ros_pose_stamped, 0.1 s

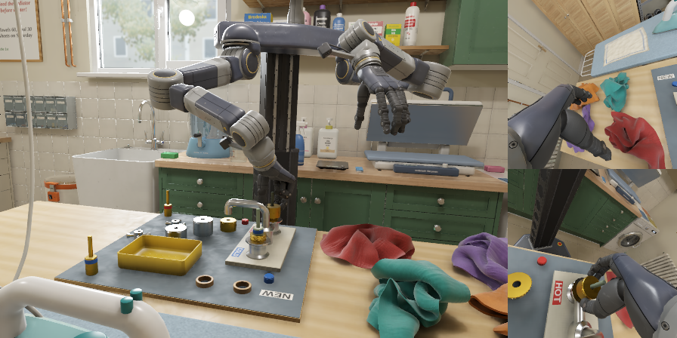R 399 -195 88, 0 0 -100, -55 83 0, 43, tips 15 19 124, 24 77 125, 6 77 125, -10 43 56, -22 42 51. L 546 -16 310, 0 0 -100, -100 0 0, 96, tips 15 12 123, 21 -106 124, 4 -106 125, -13 -107 122, -28 -104 102. Base. Camera 1223 -491 352, -94 28 -18, 28 96 3
right_pose: {position: {x: 0.3986, y: -0.1949, z: 0.0876}, orientation: {x: -0.288, y: 0.958, z: -0.001, w: 0.001}}
right_gripper: {position: 0.0431}
right_thumb: {thumb_x: 0.0151, thumb_y: 0.0186, thumb_z: 0.1241}
right_index: {index_x: 0.0240, index_y: 0.0767, index_z: 0.1253}
right_middle: {middle_x: 0.0060, middle_y: 0.0767, middle_z: 0.1248}
right_ring: {ring_x: -0.0104, ring_y: 0.0431, ring_z: 0.0556}
right_little: {little_x: -0.0221, little_y: 0.0420, little_z: 0.0508}
left_pose: {position: {x: 0.5460, y: -0.0163, z: 0.3098}, orientation: {x: 0.707, y: -0.707, z: -0.002, w: 0.000}}
left_gripper: {position: 0.0960}
left_thumb: {thumb_x: 0.0150, thumb_y: 0.0120, thumb_z: 0.1231}
left_index: {index_x: 0.0211, index_y: -0.1056, index_z: 0.1242}
left_middle: {middle_x: 0.0040, middle_y: -0.1062, middle_z: 0.1253}
left_ring: {ring_x: -0.0126, ring_y: -0.1069, ring_z: 0.1215}
left_little: {little_x: -0.0282, little_y: -0.1044, little_z: 0.1022}
base: {forward: 0.0000, left: 0.0000, turn_left: 0.000}

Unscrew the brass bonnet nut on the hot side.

right_pose: {position: {x: 0.3989, y: -0.1950, z: 0.0879}, orientation: {x: -0.074, y: 0.997, z: 0.000, w: 0.001}}
right_gripper: {position: 0.0478}
right_thumb: {thumb_x: 0.0151, thumb_y: 0.0156, thumb_z: 0.1241}
right_index: {index_x: 0.0241, index_y: 0.0787, index_z: 0.1253}
right_middle: {middle_x: 0.0060, middle_y: 0.0785, middle_z: 0.1243}
right_ring: {ring_x: -0.0104, ring_y: 0.0421, ring_z: 0.0576}
right_little: {little_x: -0.0214, little_y: 0.0411, little_z: 0.0513}
left_pose: {position: {x: 0.5459, y: -0.0162, z: 0.3096}, orientation: {x: 0.707, y: -0.707, z: -0.002, w: 0.000}}
base: {forward: 0.0001, left: 0.0000, turn_left: 0.000}
